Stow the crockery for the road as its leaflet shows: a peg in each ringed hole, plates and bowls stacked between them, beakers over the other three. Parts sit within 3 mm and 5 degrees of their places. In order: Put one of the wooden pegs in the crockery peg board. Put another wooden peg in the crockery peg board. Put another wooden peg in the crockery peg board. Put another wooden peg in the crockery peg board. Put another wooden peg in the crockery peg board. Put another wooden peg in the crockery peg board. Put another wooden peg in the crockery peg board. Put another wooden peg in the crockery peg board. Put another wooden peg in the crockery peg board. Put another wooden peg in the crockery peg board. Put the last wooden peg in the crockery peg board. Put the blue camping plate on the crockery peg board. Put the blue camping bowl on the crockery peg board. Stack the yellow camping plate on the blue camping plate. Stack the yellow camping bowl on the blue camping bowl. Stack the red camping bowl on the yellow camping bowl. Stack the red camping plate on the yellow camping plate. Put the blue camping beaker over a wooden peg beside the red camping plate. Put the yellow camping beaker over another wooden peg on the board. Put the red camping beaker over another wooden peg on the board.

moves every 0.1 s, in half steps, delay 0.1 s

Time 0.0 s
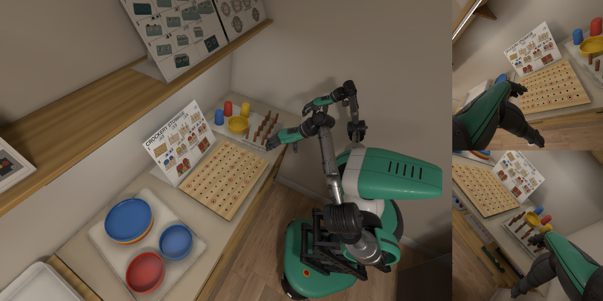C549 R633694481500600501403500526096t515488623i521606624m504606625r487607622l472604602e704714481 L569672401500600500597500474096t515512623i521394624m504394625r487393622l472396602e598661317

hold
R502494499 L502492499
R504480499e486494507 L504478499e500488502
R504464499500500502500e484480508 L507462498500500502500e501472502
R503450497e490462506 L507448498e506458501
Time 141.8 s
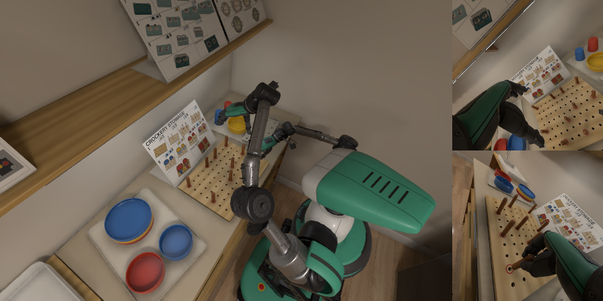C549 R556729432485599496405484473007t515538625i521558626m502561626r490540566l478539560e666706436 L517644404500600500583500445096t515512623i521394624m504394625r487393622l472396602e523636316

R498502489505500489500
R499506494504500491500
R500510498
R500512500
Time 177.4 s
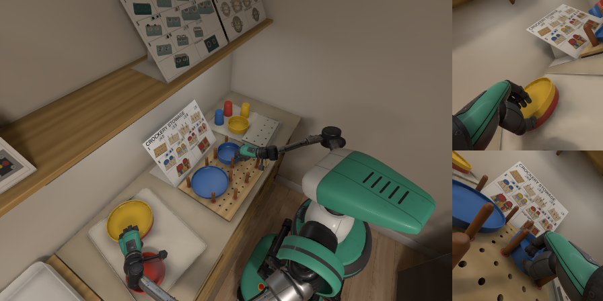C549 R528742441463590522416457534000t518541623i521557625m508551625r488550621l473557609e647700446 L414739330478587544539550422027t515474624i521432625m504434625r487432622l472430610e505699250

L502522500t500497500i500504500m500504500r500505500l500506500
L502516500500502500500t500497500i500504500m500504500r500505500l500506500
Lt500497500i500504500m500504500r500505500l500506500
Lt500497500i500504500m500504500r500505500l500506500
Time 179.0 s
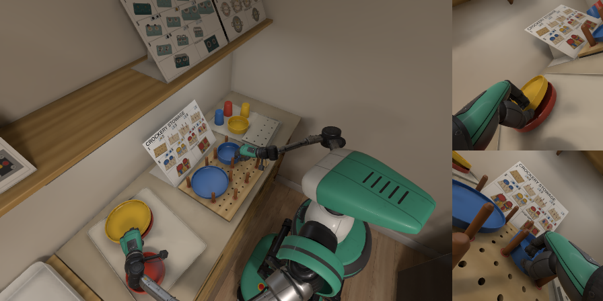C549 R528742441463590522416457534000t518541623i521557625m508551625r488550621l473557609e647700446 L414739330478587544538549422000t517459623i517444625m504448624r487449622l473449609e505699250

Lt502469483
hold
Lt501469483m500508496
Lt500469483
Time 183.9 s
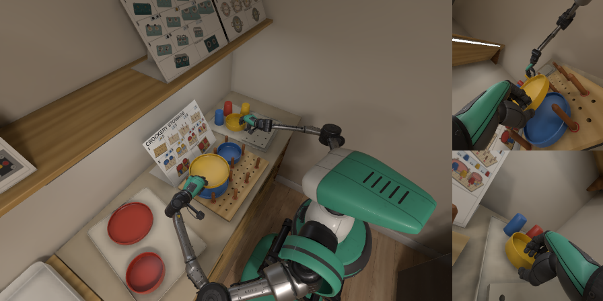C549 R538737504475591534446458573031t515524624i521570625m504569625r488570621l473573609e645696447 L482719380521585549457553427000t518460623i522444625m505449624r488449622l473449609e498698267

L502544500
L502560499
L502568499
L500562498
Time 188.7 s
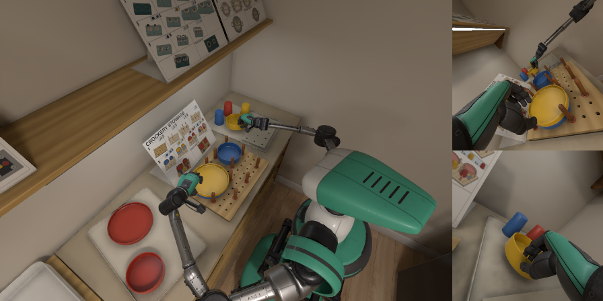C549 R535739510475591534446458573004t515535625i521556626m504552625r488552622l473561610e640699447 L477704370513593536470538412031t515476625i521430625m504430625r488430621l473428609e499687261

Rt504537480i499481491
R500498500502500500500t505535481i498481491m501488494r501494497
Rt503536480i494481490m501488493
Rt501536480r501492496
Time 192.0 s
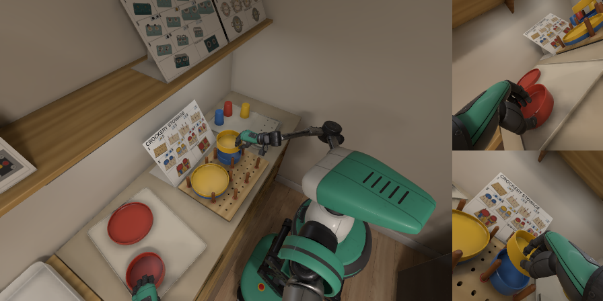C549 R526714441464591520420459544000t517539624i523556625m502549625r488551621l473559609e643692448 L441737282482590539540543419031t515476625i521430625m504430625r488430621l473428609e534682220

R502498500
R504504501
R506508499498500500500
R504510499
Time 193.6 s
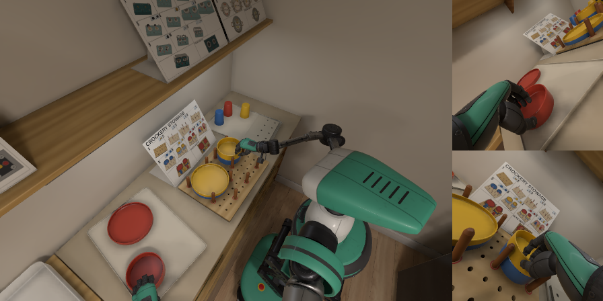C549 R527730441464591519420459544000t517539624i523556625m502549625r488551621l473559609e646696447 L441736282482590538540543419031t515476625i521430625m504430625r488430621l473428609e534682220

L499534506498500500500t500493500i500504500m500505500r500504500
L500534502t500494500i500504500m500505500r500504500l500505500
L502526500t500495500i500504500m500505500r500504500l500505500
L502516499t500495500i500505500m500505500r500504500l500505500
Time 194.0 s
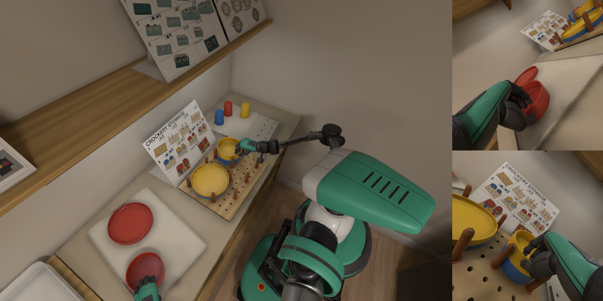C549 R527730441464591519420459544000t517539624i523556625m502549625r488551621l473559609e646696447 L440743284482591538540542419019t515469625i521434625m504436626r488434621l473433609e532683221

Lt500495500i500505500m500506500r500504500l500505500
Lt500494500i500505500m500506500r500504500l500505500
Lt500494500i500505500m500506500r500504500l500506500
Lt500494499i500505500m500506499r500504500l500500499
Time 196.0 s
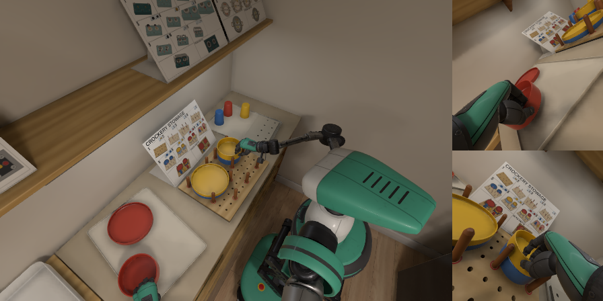C549 R527730441464591519420459544000t517539624i523556625m502549625r488551621l473559609e646696447 L440739283481591538540542419000t519455623i516441625m503449624r488451620l473444608e533682220

hold
hold
hold
hold
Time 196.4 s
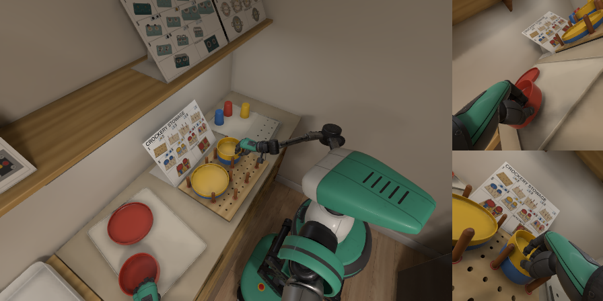C549 R527730441464591519420459544000t517539624i523556625m502549625r488551621l473559609e646696447 L440739283481591538540542419000t519455623i517441625m504448624r488451620l473444608e533682220

R500498500500500500500t501519492i498490496m502494497r500498499 L506458510e510498494
R500496500t500501500i500499500m500499500r500499500 L511420521e519492490
R502496500t500499500i500501500m500501500r500501500l500501500 L518402535501502502500e516488492
Rt499499500i500502500m499502500r500502500l500502500 L525410549502504500500e512490495
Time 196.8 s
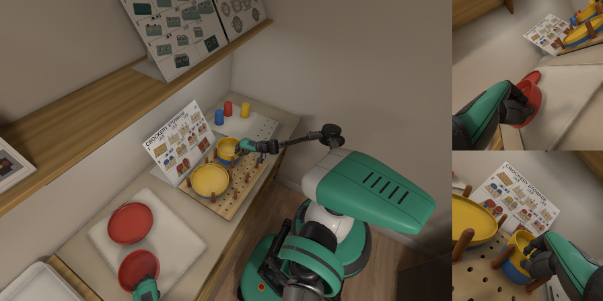C549 R527729441465592519420460544000t518538624i523556625m502550625r488551621l473559609e645696447 L441731286481591538540542419000t519455623i517441625m504448625r488451620l473443608e535681219

Rt499499499m500502499r500503500l500503500 L535432570500508500500
R500494500t499498499i500502499m500503499r500503500l500504500 L545460587500512502500
R502462500t499493500i500509500m500512500r500510501l500509500 L551482597500516502500
R509430504t498485500i499515500m500517501r499514500l500511501 L550490599500518502500
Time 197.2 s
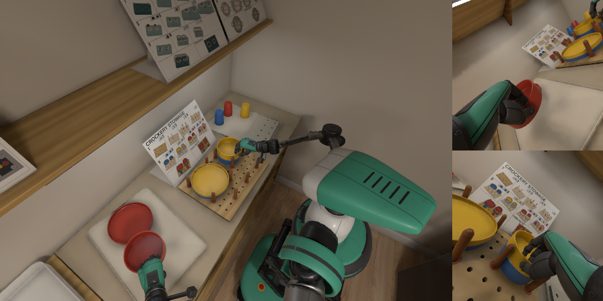C549 R527729441464591519420459544005t517535624i523558625m502552625r487554622l473562609e646696447 L449717299483591538535541416000t519455623i517441625m504448625r488451620l473443608e535679219

R536428523500502500500t498489500i499512500m500512500r500511500l500511501 L550496600500518502500
R563446544499504498500t499494500i498505500m502509500r501505499l500506500 L550496600500518502500
R580458554499506498500i499499500r501504500l500501500 L554494599500518502500
R583462557498506500500 L554494599500518502500
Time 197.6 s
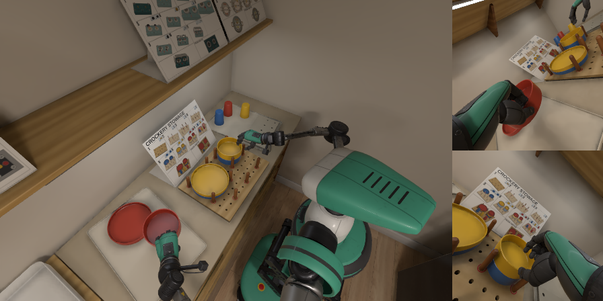C549 R534716445465592520420460545031t515523624i522572625m502567625r487567622l473574609e653690446 L459717320487591538524540412000t519455623i517441625m504448625r488451620l473443608e529681222

R583464555498506500500 L552496599500518502500
R583466557499506498500 L550496600500516502500
R581466557499504498500e573466446 L550496600500516502500
R579466556499504498500e563474445 L550496599500518502500e450522556
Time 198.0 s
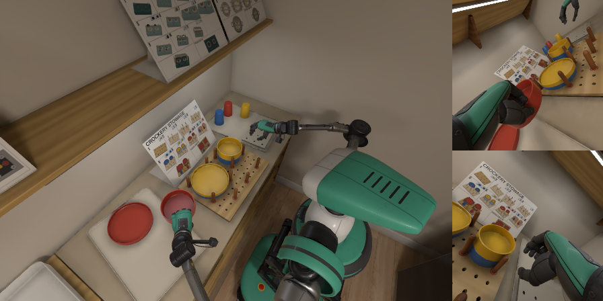C549 R551709457467592521422461549032t515523624i521570625m504570625r488570622l473573609e672680436 L470716341491592538512539409000t519455623i517441625m504448625r488451620l473443608e519686230

R567480547498504500500e548482454 L552496599500518502500e448516562
R551496535500504500500 L552494599501518502500
R528502519 L552498599500518502500
L550496599500516502500
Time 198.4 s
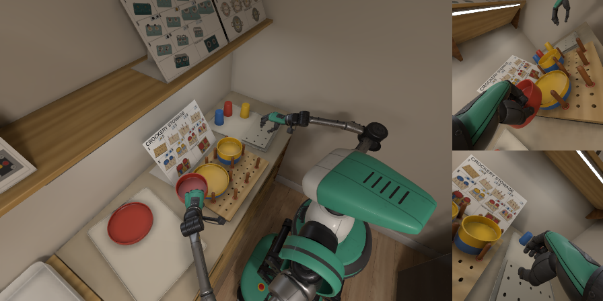C549 R566704467468592521423462551032t515523624i521570625m504570625r488570622l473573609e682675427 L481716362496592538500538408000t519455623i517441625m504448625r488451620l473443608e508690243

L550496600500516502500
L550496599500516502500
L550496599500518502500
L550496599501518502500
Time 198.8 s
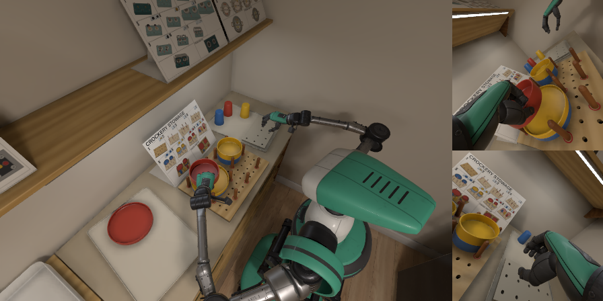C549 R567705468469593521423462551032t515523624i521570625m504570625r488570622l473573609e683675426 L491715383499593537488536408000t519455623i517441625m504448625r488451620l473443608e499693262

L550496599501516502500e486500602
L550496599500516502500e492494601
L550496599500516502500e499494605
L550496599501516502500e509500607
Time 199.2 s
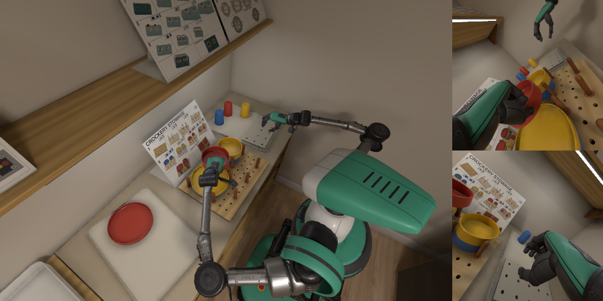C549 R567705468469593521423462552032t515523624i521570625m504570625r488570622l473573609e683675426 L502715405503594535476535409000t519455623i517441625m504448625r488451620l473443608e496693283

L550496599501516502500e518498605
L549496596501516502500
L544500583500514500500
L534500566502512500500
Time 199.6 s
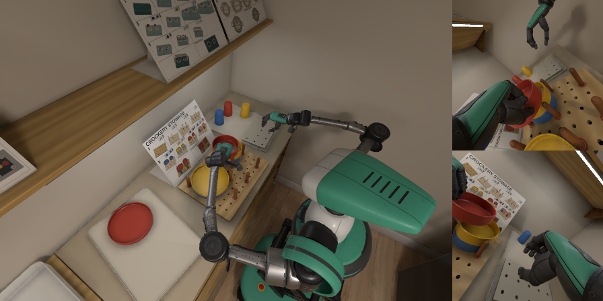C549 R567705468469593521423462552032t515523624i521570625m504570625r488570622l473573609e683675426 L513715425507594534465534413000t519455623i517441625m504448625r488451620l473443608e499693306

L518500537
hold
L499498498502500500500
L499498498
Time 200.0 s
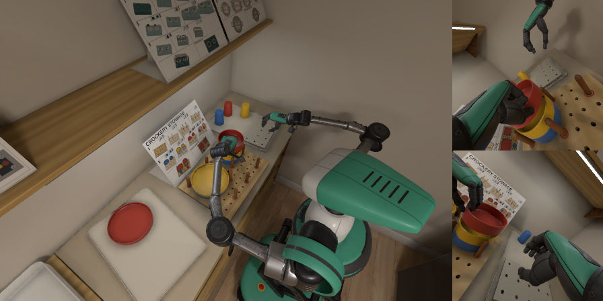C549 R567705468469593521423462551032t515523624i521570625m504570625r488570622l473573609e683675426 L518715435508594533460533415000t519455623i517441625m504448625r488451620l473443608e503693316

hold
L500500500
L497506497
L493512494
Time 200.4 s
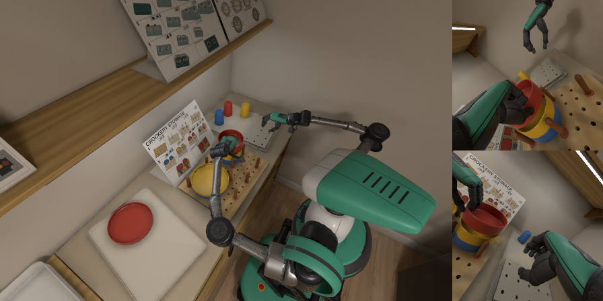C549 R567705468469593521423462551032t515523624i521570625m504570625r488570622l473573609e683675426 L518715435508594533460534415000t519455623i517441625m504448625r488451620l473443608e503693316

L493514496
L497512497
L500510500500500502500
L502510500
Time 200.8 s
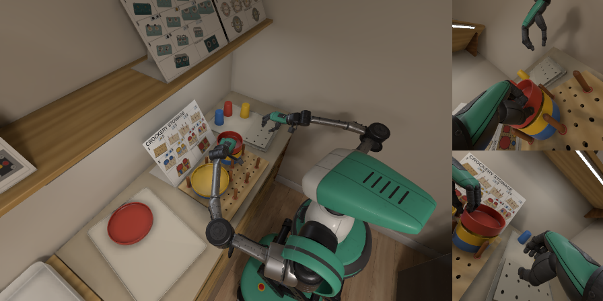C549 R567705468469593521423462551032t515523624i521570625m504570625r488570622l473573609e683675426 L516718434509594533460534415000t519455623i517441625m504448625r488451620l473443608e503694316

L502508500
L500508498
hold
L500502498
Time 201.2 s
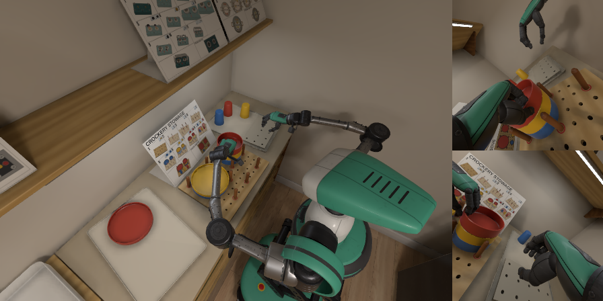C549 R567705468469593521423462551032t515523624i521570625m504570625r488570622l473573609e683675426 L517720434508594533459533415000t519455623i517441625m504448625r488451620l473443608e503695316

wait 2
Lt500485493i502511496m500504498r500501499
L500498500t500501500i500501500m500501500r500501500
Li500499500m500499500r500499500l500499500
Lt499501500i499499500m500498500r500498500l500498500
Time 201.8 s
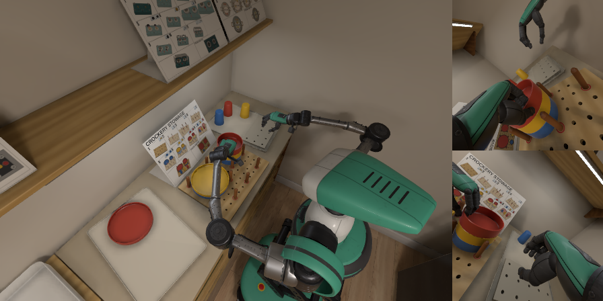C549 R567705468469593521423462551032t515523624i521570625m504570625r488570622l473573609e683675426 L517720434508594533459533415000t519457624i517440626m504447625r488450620l473443608e503695316

Lt499501500i499498500m500497500r500497500l500497500
L500492498t499502500i499497500m500497500r500497500l500496500
L497460497500498500500t497512500i501492500m500491500r500489501l499491501
L488432489500496500500t497518500i503487500m500491500r500489501l499486501
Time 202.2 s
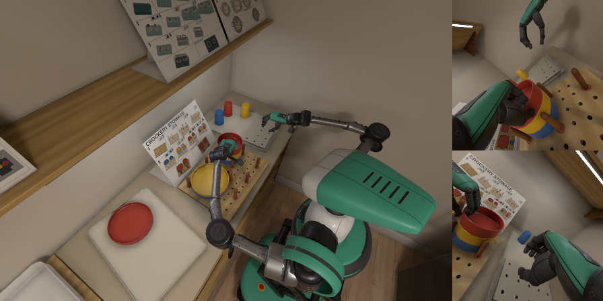C549 R567705468469593521423462551032t515523624i521570625m504570625r488570622l473573609e683675426 L517719434508594533460533415003t519459624i516437626m504444625r488447620l473440608e503695315

L464452462502492499500i502490499m500488500r500485501l500489501
L437492436504486499500t498509500i501496499l500495500
L423518420504482499500i502502500r500493500l500499500
L421522419503482497500i502503500
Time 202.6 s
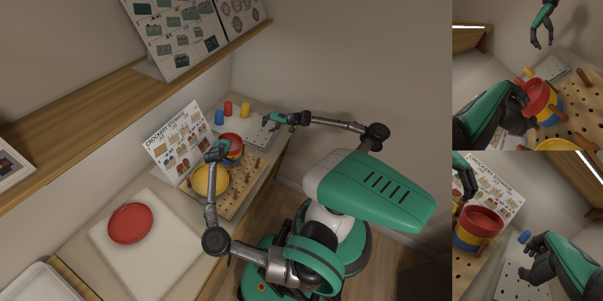C549 R567705468468593521423462551032t515523624i521570625m504570625r488570622l473573609e683675426 L507712425505593536466535413031t516476624i518427625m504432625r488431621l473428609e499692307

L423524420503482497500m500499500
L424522422502482499500
R502500500 L425522420502482499500
L425522420504482499500
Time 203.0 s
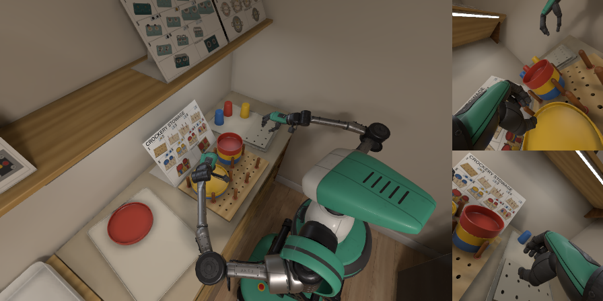C549 R567705468468593521423462551032t515523624i521570625m504570625r488570622l473573609e683675426 L491717408501592539479538410031t515476624i520429625m504430625r488429621l473428609e496695288

L423524420504480499500
L422522422502480499500
L424522422502482499500
L424522422504482499500
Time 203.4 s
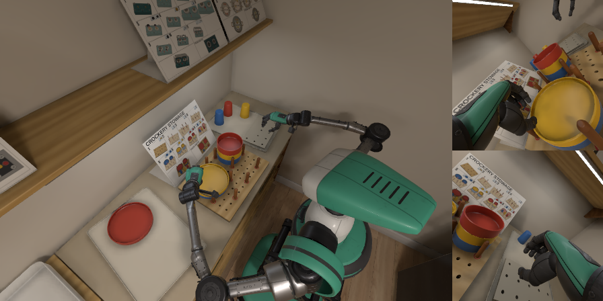C549 R567705468468593521423462551032t515523624i521570625m504570625r488570622l473573609e683675426 L474722391497591541492541409031t515476624i520430625m504430625r488429621l473428609e497698272

L424524422504482499500
L422524422502482499500
L423522420502482499500
L423522420502480499500
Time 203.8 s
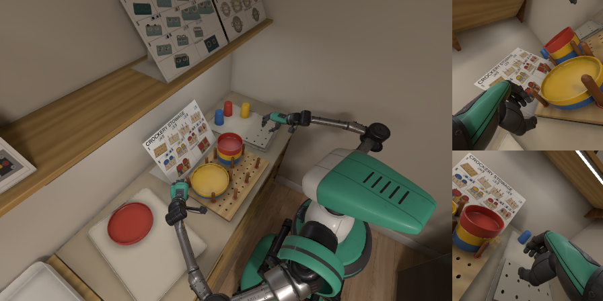C549 R567705468468593521423462551032t515523624i521570625m504570625r488570622l473573609e683675426 L458727375492590543505544410031t515476624i520430625m504430625r488429621l473428609e501700260

L424522422504480499500
L424522422504482499500
L422524422502482499500
L422522422502482499500
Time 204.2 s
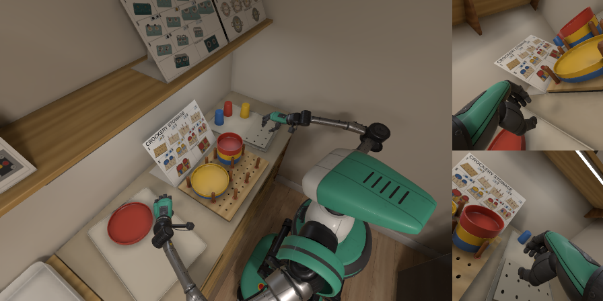C549 R567705468468593521423462551032t515523624i521570625m504570625r488570622l473573609e683675426 L442731358487589545517546413031t515476624i520430625m504430625r488429621l473428609e504701252

L424522422504480499500
L425522420504480499500
L425522420502480499500
L426522424502482499500
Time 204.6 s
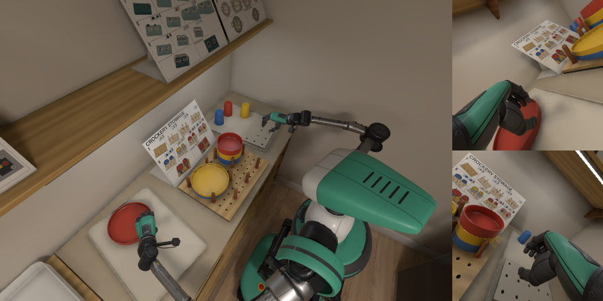C549 R567705468468593521423462551032t515523624i521570625m504570625r488570622l473573609e683675426 L425736341482587545530549418031t515476624i520430625m504430625r488429621l473428609e506702249

L439528438502486499500
L455532454502488500500
L475520475
hold
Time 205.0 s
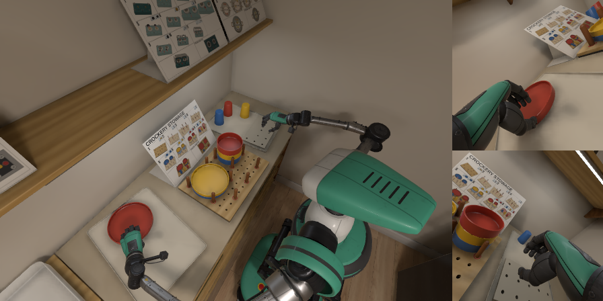C549 R567705468469593521423462551032t515523624i521570625m504570625r488570622l473573609e683675426 L414742329478587545538550422031t515476624i520430625m504430625r488429621l473428609e506705252

L500498500
hold
L500502500t500498500i501501500m500502500r500502500l500503500
L501510504t500496500i501503500m500504500r500504500l500505500
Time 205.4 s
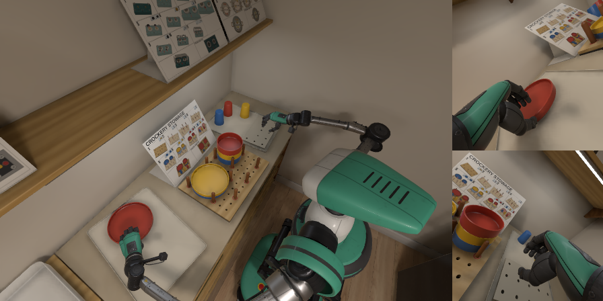C549 R567705468468593521423462551032t515523624i521570625m504570625r488570622l473573609e683675426 L413742329478587545538550422031t515476624i520430625m504430625r488429621l473428609e506705252

L502522507r500504500l500505500
L502528507t500497500i500503500m500504500r500504500l500505500
L501528502t500497500i500503500m500504500r500504500l500505500
L500522498t500497500i500503500m500504500r500504500l500505500
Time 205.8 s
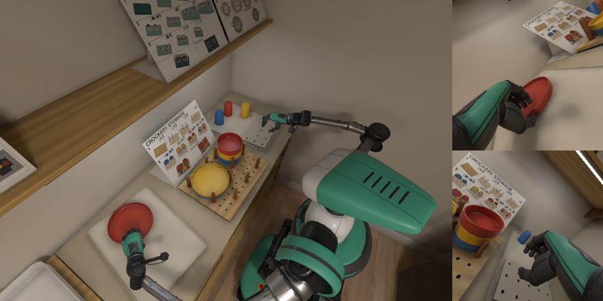C549 R567705468469593521423462551032t515523624i521570625m504570625r488570622l473573609e683675426 L413746330478587545538550422023t515472624i521433625m504435625r488434621l473434609e506707253

L500514498t500497500i500503500m500504500r500504500l500505500
Lt499498500i500503500m500504500r500504500l500505500
Lt499499501i500503501m500504501r500504500l500505500
Lt499499501i500503501m500504501r500504500l500505500
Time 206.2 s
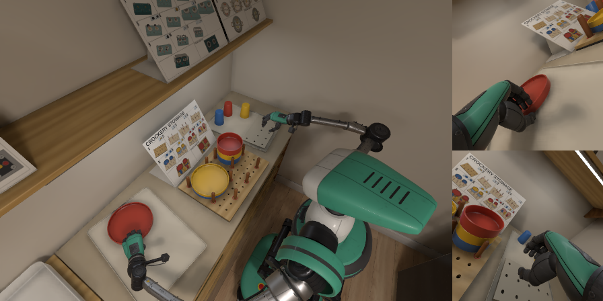C549 R567705468468592521423462551032t515523624i521570625m504570625r488570622l473573609e683675426 L413749330478586545538550422014t515467624i521437625m504440625r488439621l473440609e506708254

L500504502t500498501i500504500m500505500r500504500l500506500
Lt500497501i500506500m500506500r500504500
Lt500497500i500506499m500506499r500504500
Lt500501500i500506500m500505500r500504500
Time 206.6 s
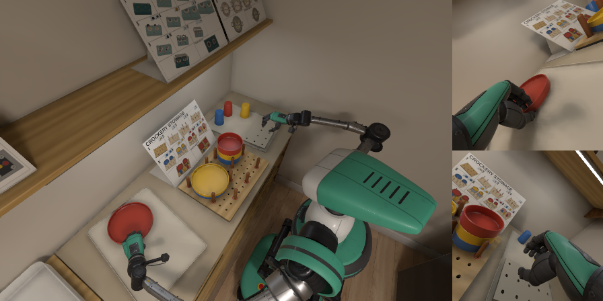C549 R567705468468593521423462551032t515523624i521570625m504570625r488570622l473573609e683675426 L413749330478587545538550422004t515463624i521441626m504446626r488444621l473446609e506708254

Lt500493498i499504499m500502499r500506500l500502500
L502496500t502478491i499511495m501505497
L502486500t504465483i499517492m501508495r501504498
L500470500t505463480i499519491m501509495r501507497
L498462500i498520491m500510495
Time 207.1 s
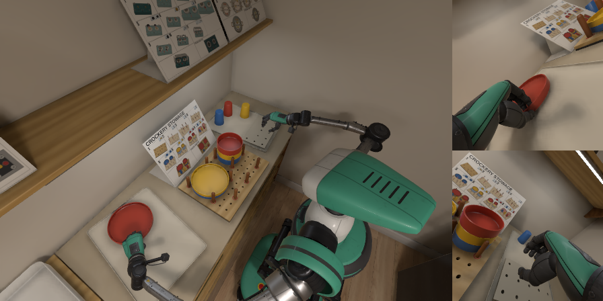C549 R567705468469593521423462551032t515523624i521570625m504570625r488570622l473573609e683675426 L414748330478587545538550422000t516461624i521444625m504448625r487447623l473448609e506708253

L500470500t503466481m500510494r501507497
Lr501509496
hold
hold
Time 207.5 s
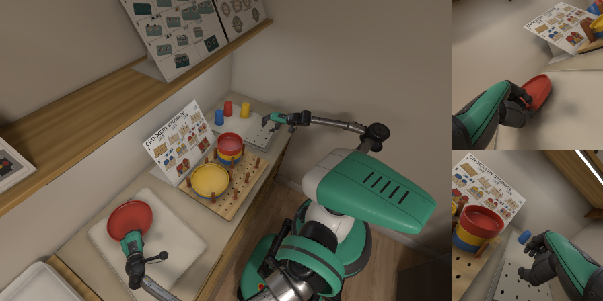C549 R567705468468593521423462551032t515523624i521570625m504570625r488570622l473573609e683675426 L413743330478587544539549422000t517460623i525444625m503448625r487447623l473449609e506705252

Lt503466482i494521490
Lt503466481
Lt502466481
Lt501466481i495521490
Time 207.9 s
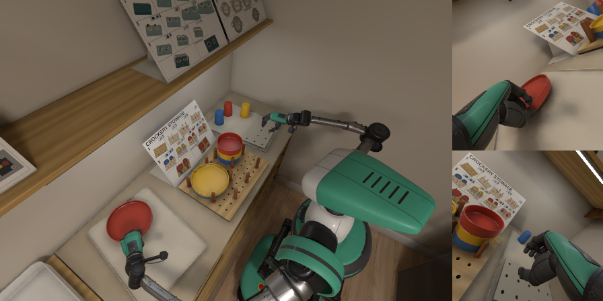C549 R567705468469593521423462551032t515523624i521570625m504570625r488570622l473573609e683675426 L413743330478587544539549422000t518460624i525444625m503449625r487448622l473449609e506705252

Lt500466481
hold
hold
hold
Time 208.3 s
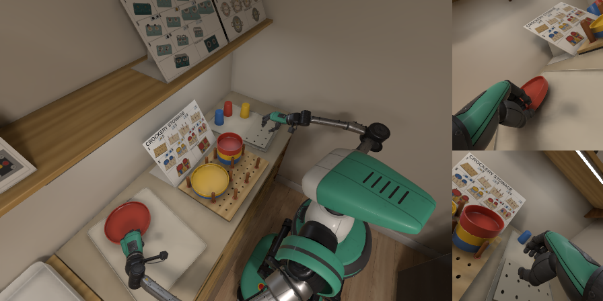C549 R567705468469593521423462551032t515523624i521570625m504570625r488570622l473573609e683675426 L413743330478587544539549422000t517459623i521443626m503449625r487449622l473449609e506705252

L500498500501500502500
hold
hold
hold
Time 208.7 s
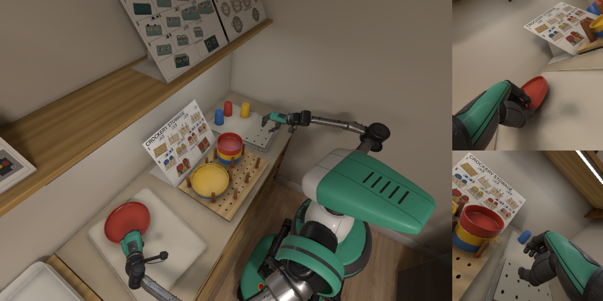C549 R567705468469593521423462551032t515523624i521570625m504570625r488570622l473573609e683675426 L413743330478587544538550422000t517459623i521443626m503449625r487449622l473449609e506706253

L509460504
L518424512
L528404519501502502500
L541408526504506501500
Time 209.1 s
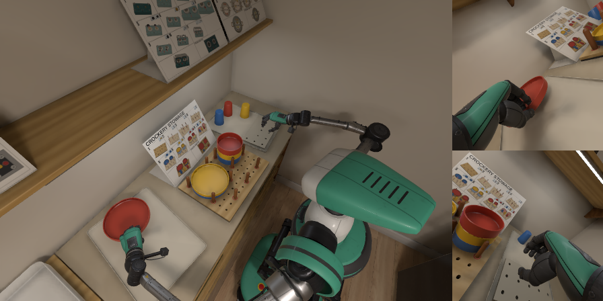C549 R566705468469593521423462551032t515523624i521570625m504570625r488570622l473573609e683675426 L415734332478587544538550422000t517459623i521442626m503449625r487449622l473449609e506702250

L557426538504516501500
L568450549501526502500
L577472558501534502500
L580482560504536501500
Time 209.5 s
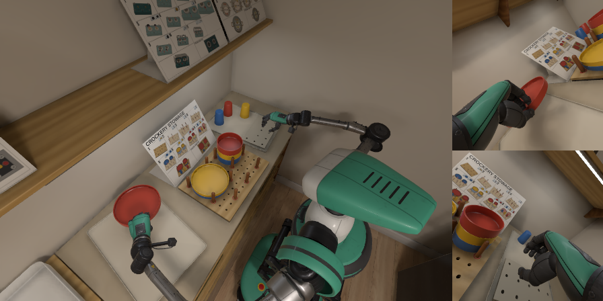C549 R567705468469593521423462551032t515523624i521570625m504570625r488570622l473573609e683675426 L428720341483586547527550418000t517459623i521442626m503449625r487450622l473449609e507697246

L583490559504536501500
L583490559503536503500
L583488559503538503500
L583488559504538501500
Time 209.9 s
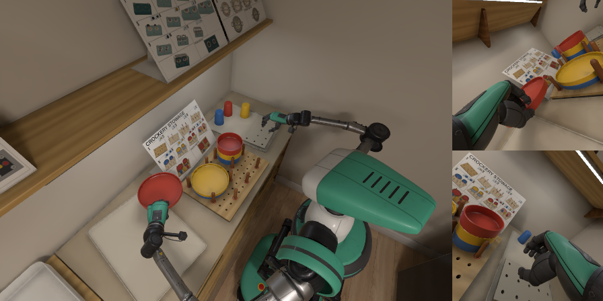C549 R567705468469593521423462551032t515523624i521570625m504570625r488570622l473573609e683675426 L446718353495586551504552414000t517459623i521442626m503449625r487450622l473449609e506699249

L583488559504536501500
L582488561504536501500
L582488561504536501500
L582490561504536501500
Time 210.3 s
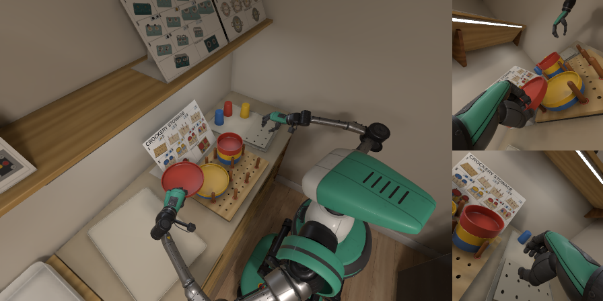C549 R567705468469593521423462551032t515523624i521570625m504570625r488570622l473573609e683675426 L464716366508585552481553417000t517459623i521442626m503449625r487449622l473449609e503701255

L583490559503536503500
L579494558503534503500
L560514543502524500500
L539532528502514500500e499512522
